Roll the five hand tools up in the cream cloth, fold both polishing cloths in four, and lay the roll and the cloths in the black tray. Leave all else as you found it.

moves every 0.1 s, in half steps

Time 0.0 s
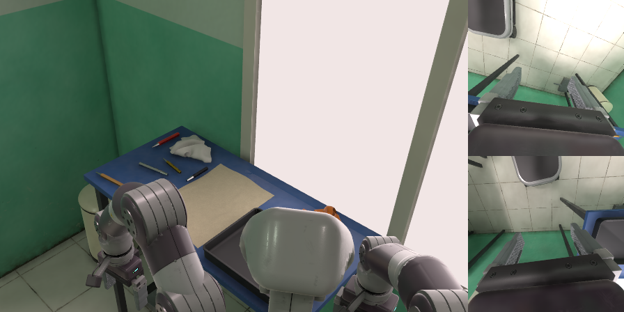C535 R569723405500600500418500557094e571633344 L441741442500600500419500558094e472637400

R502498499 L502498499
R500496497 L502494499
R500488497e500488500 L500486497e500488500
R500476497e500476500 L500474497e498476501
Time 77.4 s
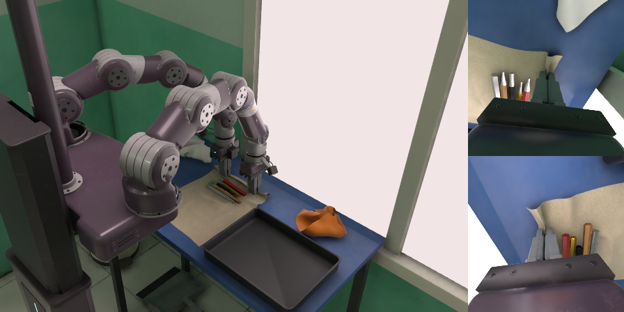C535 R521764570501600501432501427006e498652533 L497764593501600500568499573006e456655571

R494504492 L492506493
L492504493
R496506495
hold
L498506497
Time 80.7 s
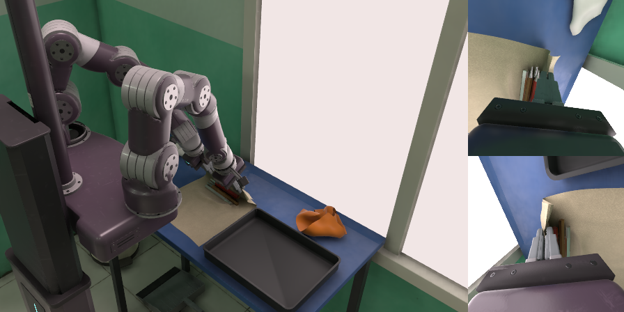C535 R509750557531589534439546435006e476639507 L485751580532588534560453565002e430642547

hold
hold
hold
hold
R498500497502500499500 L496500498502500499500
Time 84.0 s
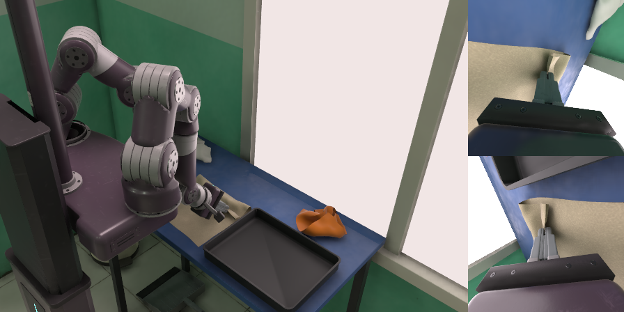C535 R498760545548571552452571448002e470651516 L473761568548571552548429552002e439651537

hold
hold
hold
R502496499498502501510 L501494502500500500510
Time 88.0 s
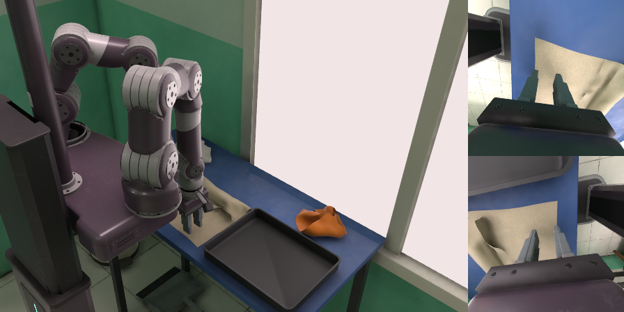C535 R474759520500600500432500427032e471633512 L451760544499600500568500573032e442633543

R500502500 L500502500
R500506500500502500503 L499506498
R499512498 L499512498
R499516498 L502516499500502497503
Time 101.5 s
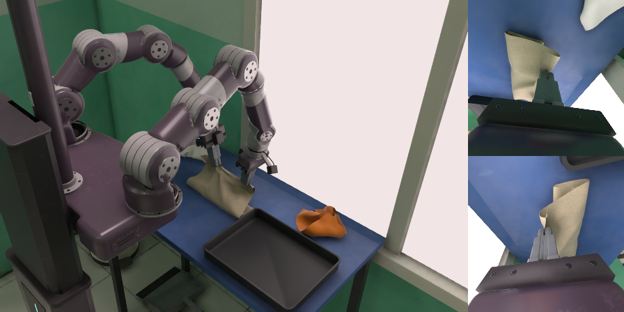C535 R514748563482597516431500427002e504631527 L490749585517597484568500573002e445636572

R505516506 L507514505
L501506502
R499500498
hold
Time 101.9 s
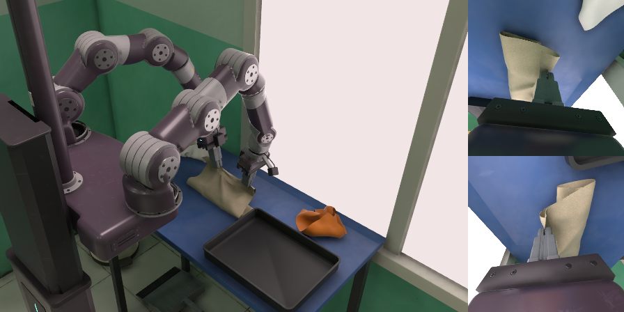C535 R515750564483597516431500427002e504634528 L491751586517597483568500573002e446639573

hold
R500500500 L500500500
R502502503 L501502502
R506504508 L504504505
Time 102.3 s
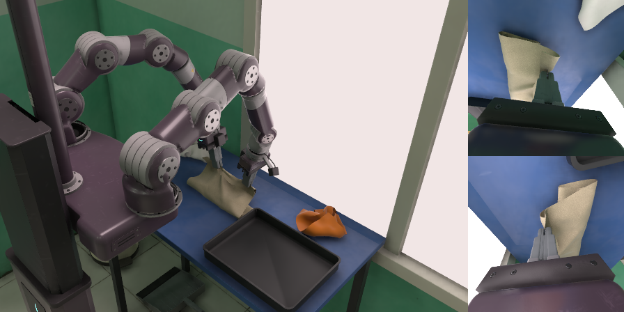C535 R515751565483597516432500427002e504634528 L491752587517597483568500573002e446640573

R510506513 L506506508
R511510514503498500500 L507508509
R513512513 L507510509500500497500
R511512511 L507512509
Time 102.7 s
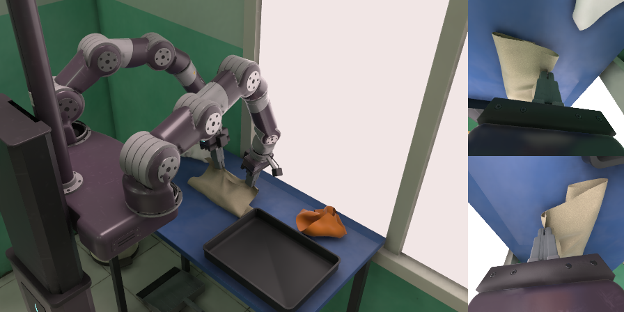C535 R518754568482597517432500426002e506638529 L493754589518597483568500573002e447643574

R509512511 L506512508
R506516508 L504516505
R504518505 L502518503
R502520503 L501520502
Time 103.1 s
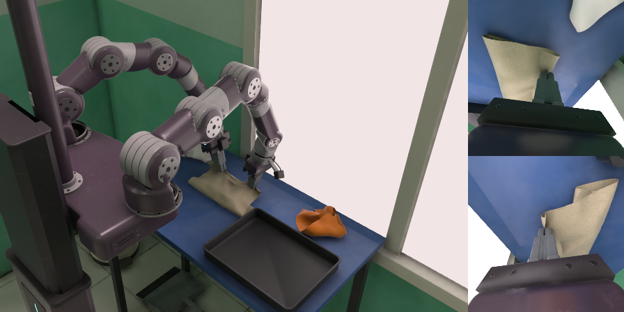C535 R520757569482597517432500426002e506643529 L494758590518597483568500573002e448647575

R501518502 L501518502
R500514500 L500514500
R499508498 L500506500
L499502498
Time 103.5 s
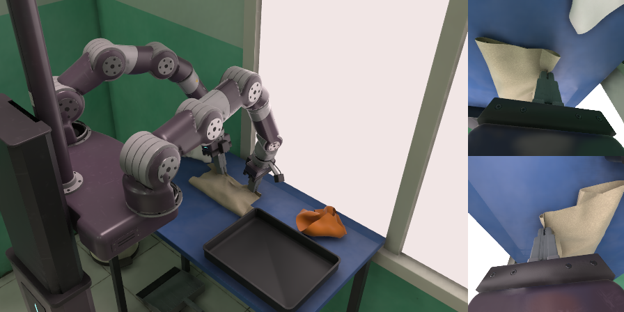C535 R520760570482597517432500427002e507647530 L495761590518597483568500573002e449650576

hold
hold
R500498497
R505498496498500501510 L498498501501498502510
R509496493498500501507 L500496503501498502507
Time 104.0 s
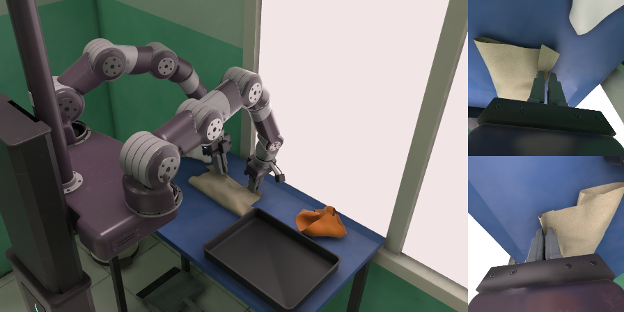C535 R521760569482597516432500427012e507647530 L494761591518597484568500573012e449650576

R511494491499502498525 L502492503500500500519
R509486495 L504484505
R504474499500500500535 L501474504500500500514
R500452497 L495454504
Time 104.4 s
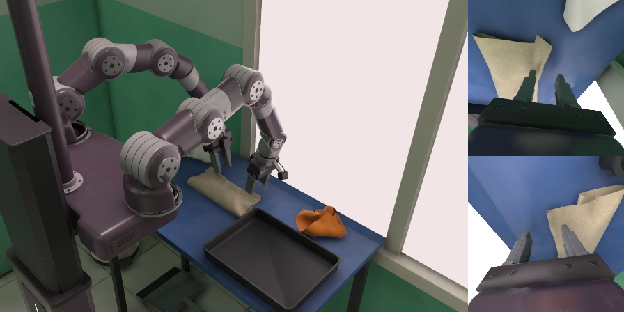C535 R523756569482597516432500427061e508645529 L495757592518597484568500573040e448648576

R494434492500500500525 L492434503500500500507
R493426491 L490428503
R493432491500500500509 L490432503500500500503
R497450492 L491448502
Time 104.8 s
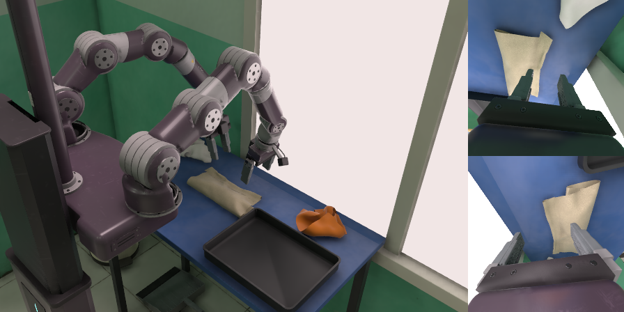C535 R522742567483597517431501427094e506632526 L493742593518597484568499574050e445636575

R496468495 L496466501
R498484497 L497484500
hold
hold
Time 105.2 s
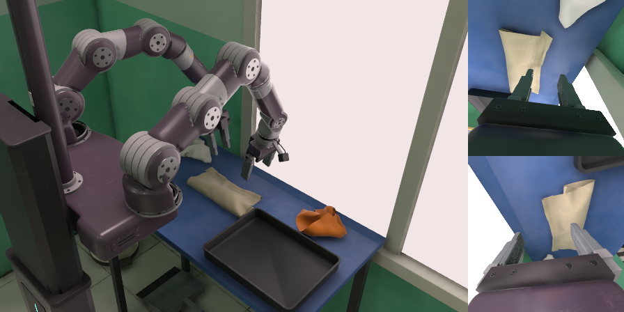C535 R522739567482597517431500427094e505628524 L493740593518597484568500574050e444633574

hold
R490498497 L486496501502498499500
R482500494500500497500 L470492503503496498497
R469500489502500496500 L447486506505492496500
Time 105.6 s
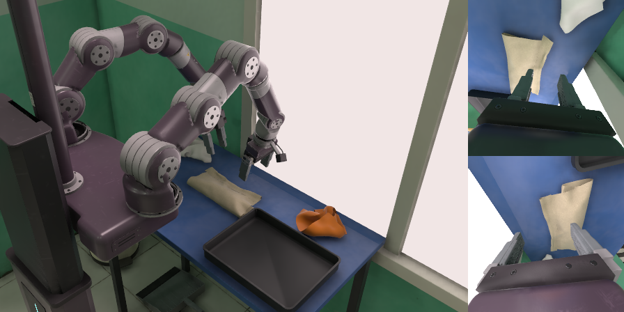C535 R519739566483597517432501427094e504627525 L489739594520597486566498575047e442631574

R458500485505500496500e492492503 L425482508506488498500e452464497
R451500483506502495500 L413478509508486497497
R448500482505502493500 L409478510509486495494
R451502483505502493500 L411480509508486497500
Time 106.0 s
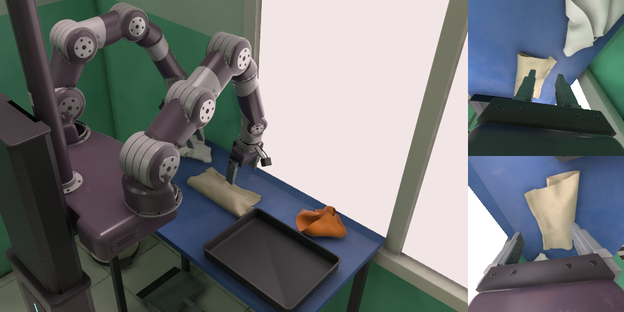C535 R509740563488597521431507428094e499622525 L470734596525597494557490581041e430622573

R456504483503500495500 L418482508505486496500
R466502486502500496500 L438486508505490496500
R477500490 L460492504504494499500
R489500493 L481496502
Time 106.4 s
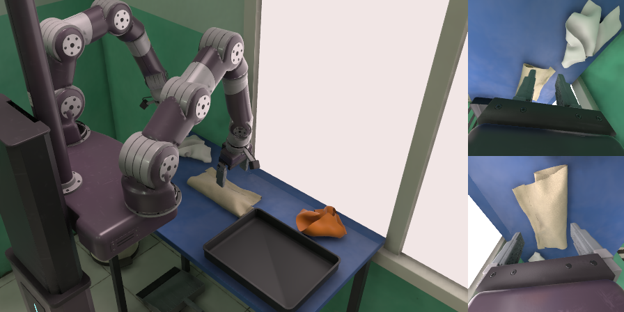C535 R503740560490597522431510429094e495620526 L459732598527596499552486585041e421617571

hold
hold
L499498496
R499498498502500499500
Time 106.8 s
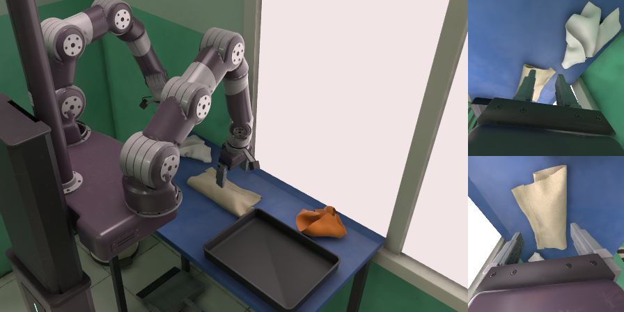C535 R503741560490597522431509428094e495620526 L459732598527596499552487585041e420617572

L500496500502498499500
L505494506503498498500
L512490516508498494500
L517486525511496491500e498498501
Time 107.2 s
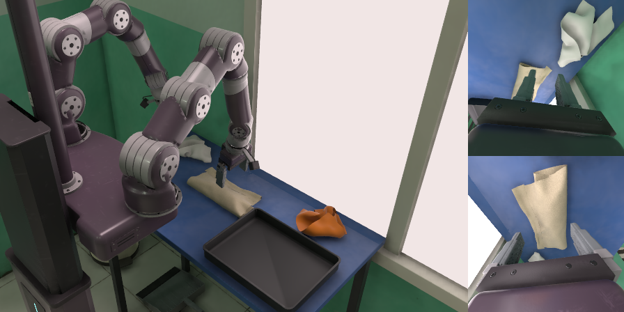C535 R503741560491597523431510428094e495620526 L461731601530595503550482585041e420616571

L517480535514494489500e502490506
Re501500502 L514476545518492491500e501488504
L508474552522490493500e498490501
Re499500498 L500470556525488496500e497488500
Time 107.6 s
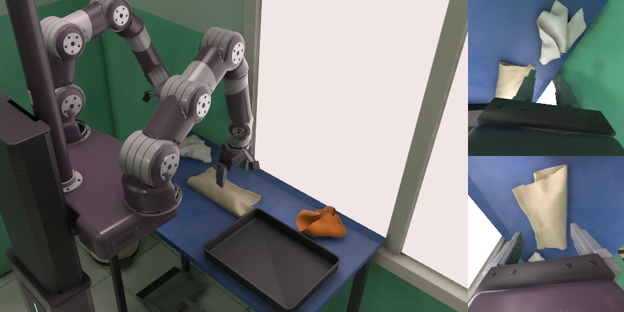C535 R503741560491597523431510428094e495620527 L463726611535592518543467584041e420614572

L487470558524486502500e496488498
Re499502498 L473474557523484507500e497488502
L461480551518482514500
L446490538510482520500
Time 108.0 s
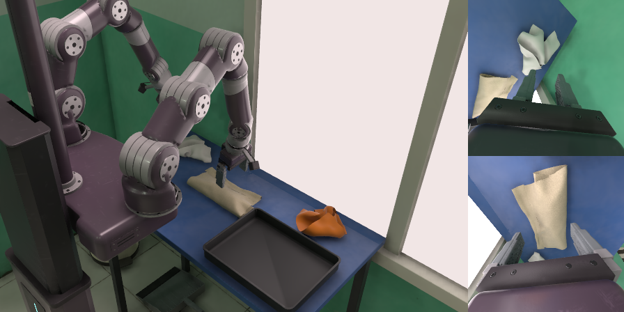C535 R503741560491597523431510428094e495620526 L457721623525590535535458584041e419611572

L437498526504482522500e499492511
L430506511496482524500e495500509
L430514491486482524500e494504512
L436518476479486522500e496504518
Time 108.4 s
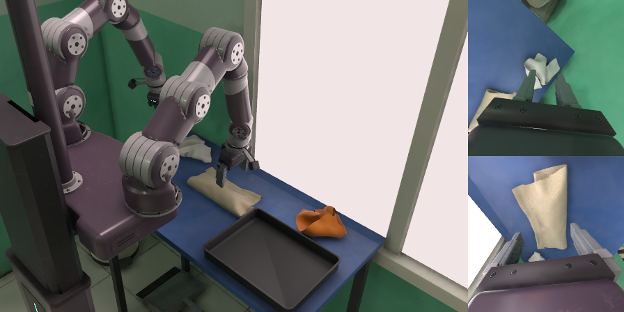C535 R503741560491597523431510428094e495620526 L442723624505595531531469590041e418610575

Re500502500 L445520469474488515500e498502524
L459520466473490511500e498504524
L470520465474492505500e496510521
L481514469476492501500e495510519
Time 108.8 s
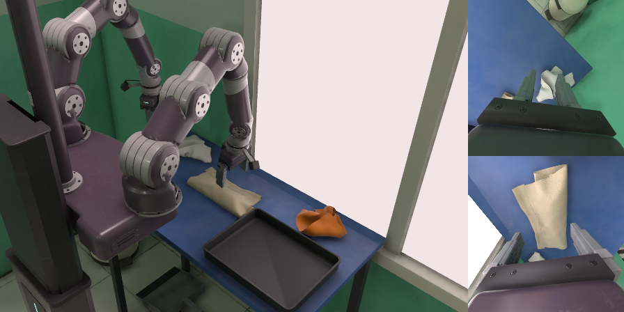C535 R503741560491597523431510428094e495620526 L435727618498599514526487596041e417611579

L488512471479494499500e495510519
L494508477483496495500e498506517
L498506484489498496500
L498502491493498498500
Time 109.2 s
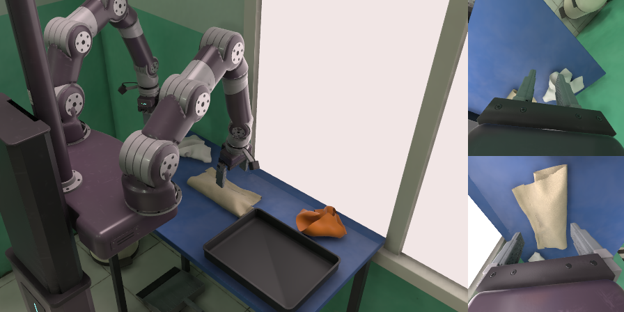C535 R503741560491597523431510429094e495620527 L433730614500600501523499597041e416612582

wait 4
L500498497
hold
hold
hold
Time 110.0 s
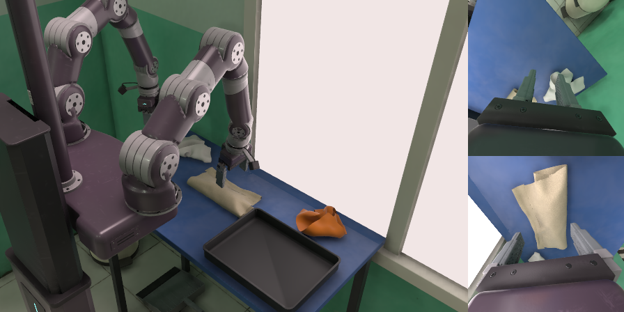C535 R503741560491597523431510428094e495620527 L433730613500600500522500597041e416612582

R500498500 L500498497
R504498505502500496500
R510500513504502492500
R516500520507502489500
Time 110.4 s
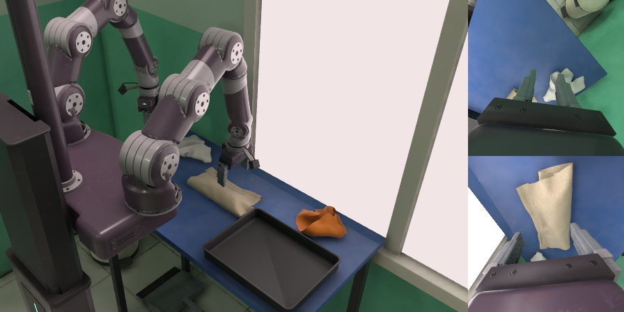C535 R504741563494597525431514429094e495620527 L433730613500600500522500597041e416612582

R520500525507502487500
R523500526505504483500
R526498523501504479500
R525500516498504478500
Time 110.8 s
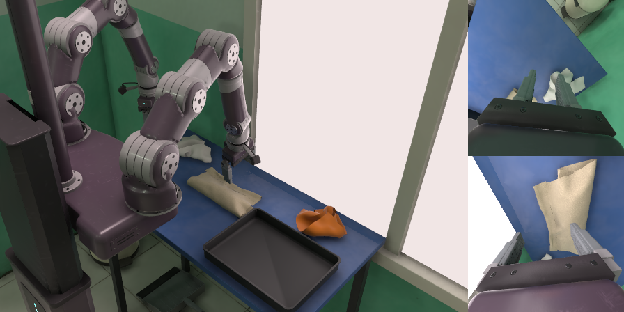C535 R510741568508596527432525431094e492622529 L433730613500600500522500597041e416612582

R521502507494504482500
R511504501489504486500
R501508494484504490500e482510519
R487510487481504495500
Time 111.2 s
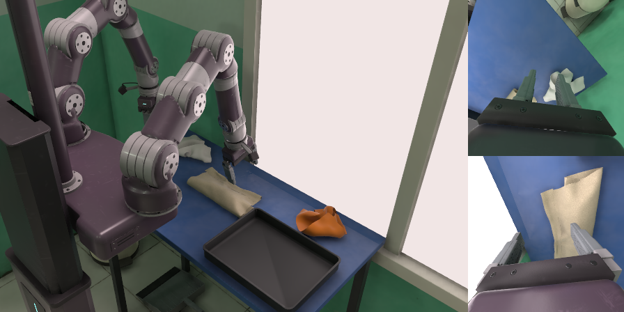C535 R512743568518597518432526431094e489624532 L433730613500600500522500597041e416612582

R470508481478502502500
R456508483481500508500
R453512486484500512500
R451508490488498517500
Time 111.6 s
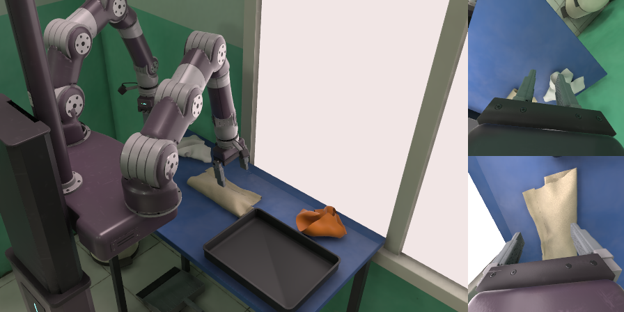C535 R502745565511599505431511429094e485625535 L433730613500600500522500597041e416612582

R452506494491496517500 L500498497
R458504498494498515500
R468502497497498512500
R479500499499498508500
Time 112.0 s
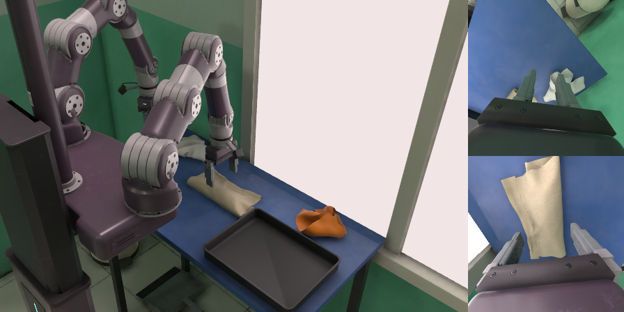C535 R494746565501600500432501427094e483626536 L433730613500600500522500597041e416612582

hold
R499498498
R500498497
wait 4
R500498497
hold
hold
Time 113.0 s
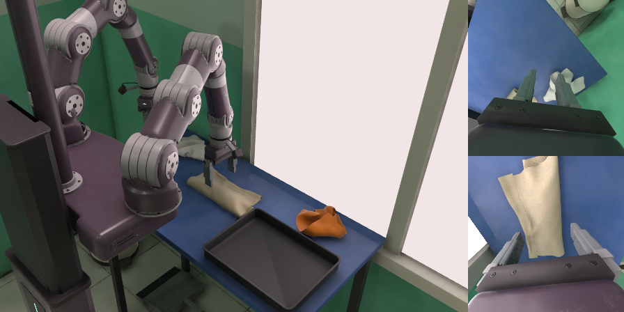C535 R494746565500600500432500427094e483626536 L433730613500600500522500597041e416612582

R499506496
R498514494498500501492
R495526491
R494534489500500500496
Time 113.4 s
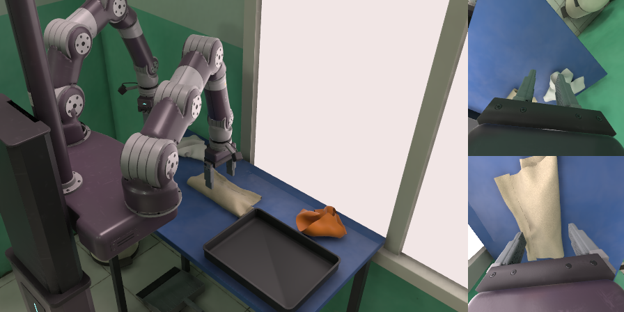C535 R493749565500600499432499427086e483629537 L433730613500600500522500597041e416612582

R493528491
R495518494
R499508496
hold
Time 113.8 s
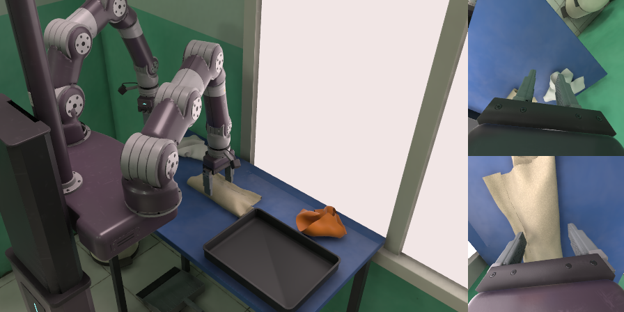C535 R492754564500600499432500427085e483633539 L433730613500600500522500597041e416612582

hold
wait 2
R499500498
R499504498
R499506496
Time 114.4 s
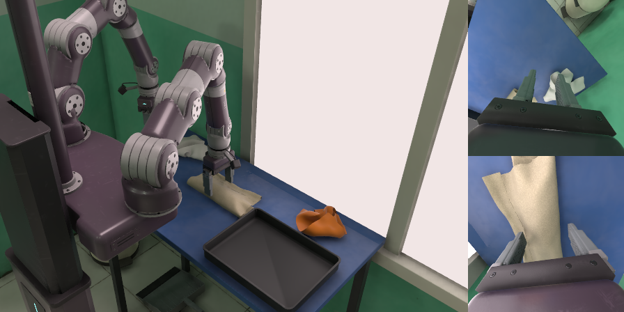C535 R492755564500600500432500427085e483633539 L433730613500600500522500597041e416612582

R500508497
R499508498
R499508498
R500510497
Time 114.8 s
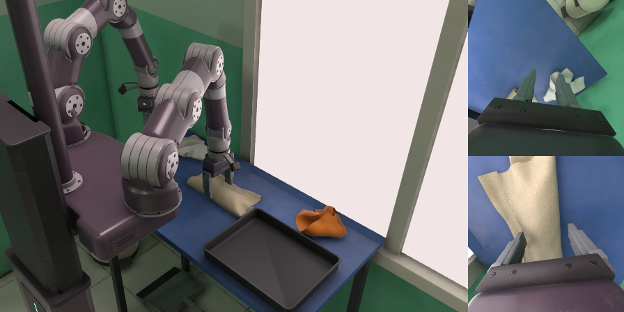C535 R492757564500600500432500427085e483635540 L433730613500600500522500597041e416612582

R500510497
R499508498
R499508498
R500510497
